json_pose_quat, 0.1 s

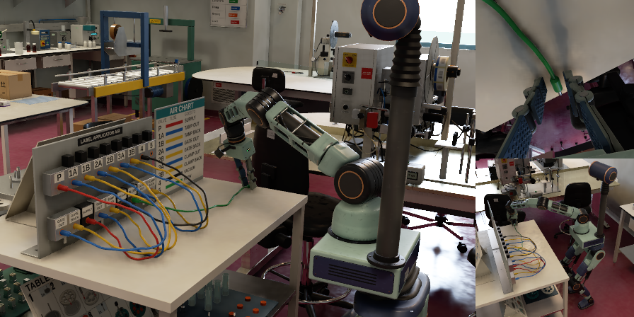R 551 -438 26, -12 -34 -93, 94 -33 0, 29. Base. Camera -333 1477 678, 42 -87 -26, -89 -45 3
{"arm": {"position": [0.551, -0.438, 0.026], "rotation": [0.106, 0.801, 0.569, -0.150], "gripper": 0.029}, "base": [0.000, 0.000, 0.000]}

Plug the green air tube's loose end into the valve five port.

{"arm": {"position": [0.552, -0.438, 0.027], "rotation": [0.107, 0.801, 0.569, -0.150], "gripper": 0.000}}
